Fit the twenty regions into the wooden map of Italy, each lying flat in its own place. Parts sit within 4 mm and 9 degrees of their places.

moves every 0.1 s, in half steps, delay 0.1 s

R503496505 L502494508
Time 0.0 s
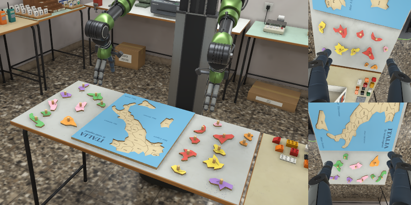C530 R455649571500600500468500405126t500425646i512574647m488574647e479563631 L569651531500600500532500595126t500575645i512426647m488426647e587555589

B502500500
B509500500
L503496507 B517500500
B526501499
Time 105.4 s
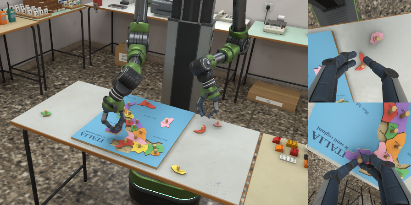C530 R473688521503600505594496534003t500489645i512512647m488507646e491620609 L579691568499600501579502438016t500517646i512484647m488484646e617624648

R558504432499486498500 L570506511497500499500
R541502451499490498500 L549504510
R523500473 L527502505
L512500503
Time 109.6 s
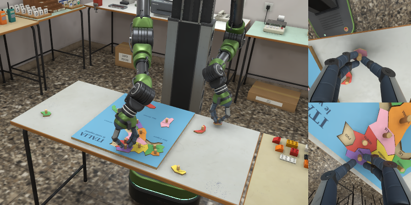C530 R483695509502600504590496543015t500483645i512516647m488515647e494613597 L590697569500600500579500438003t500511645i512488647m488493646e614622655

R451476532499500498500 L448450498501500502500
R431482545497500499500 L422460495499498503500
R404486560497502499500 L396472492500496504500
R390488571496502497500 L378482492502496504500
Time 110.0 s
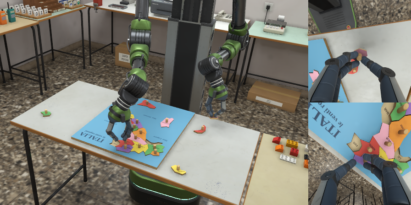C530 R475691514503600503590496543015t500483645i512516647m488516647e491618604 L582689568499600500579501439003t500511645i512488647m488493646e617623651

R380490578496504497500 L370488492503496505500
R376490580495502498500 L365490492503496505500
R376492580495502498500 L364490490503496505500
R376494580495502498500 L363492488501496506500
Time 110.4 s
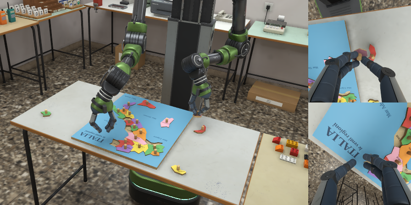C530 R454689527505600500591496542015t500483645i512516647m488516647e484625619 L558687566496600500581503441003t500511645i512488647m488493646e612629632

R377496582 L365494487501496506500
R376496580496504500500 L365496487501496506500
R376496580496504500500 L365496487501494506500
R376498580495504498500 L366498489501494506500
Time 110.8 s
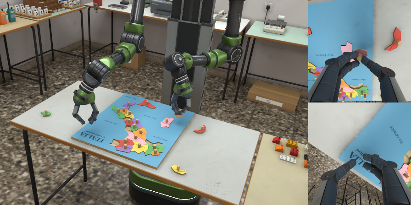C530 R436689539506600498591496541015t500483645i512516647m488516647e481627626 L539686564494600501582505442003t500511645i512488647m488493646e602631622

R376500580 L366498489501496506500
R378502579496502497500 L367500491503496505500
R378504579497502499500 L366502494
R378506579495504498500 L366504498504496503500
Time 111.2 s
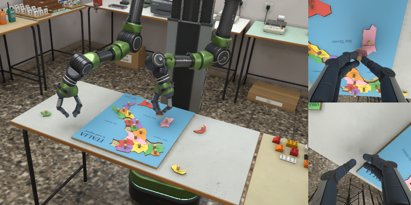C530 R416689551507600495592495540015t500483645i512516647m488516647e477628632 L516686562491600501583508445003t500511645i512488647m488493646e586631613

R378506579 L365506505504496500500
R380506578495504498500 L368508513503494496500
R389506574 L380508518504496494500
R403506565497502499500 L396508524505496491500
